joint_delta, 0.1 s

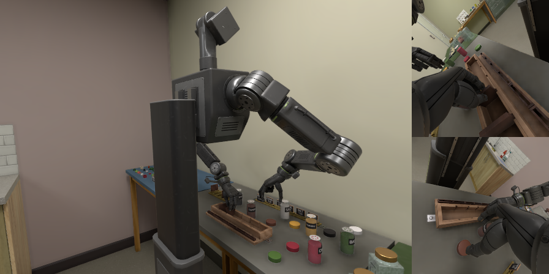R joints 40 36 -77 100 85 -69 -80, 325 -63 952, 0 0 -100, -67 75 0, 58, tips 13 4 105, 20 74 106, 5 75 105, -8 34 56, -18 33 50. L joints 42 53 -109 110 55 -16 -29, 236 113 877, 1 -6 -100, 4 100 -6, 0, tips 13 -34 104, 20 -46 105, 5 -46 105, -8 -33 48, -15 -29 51. Torso joints 938. Base. Camera -436 -685 1341, 56 82 -11, 82 -57 -3

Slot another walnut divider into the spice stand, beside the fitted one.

Rt500500500i500500500m500500500r500500500l501500500 L500494496489505506496500t504469482i496516492m498517490r500500500l501500500 B500500500
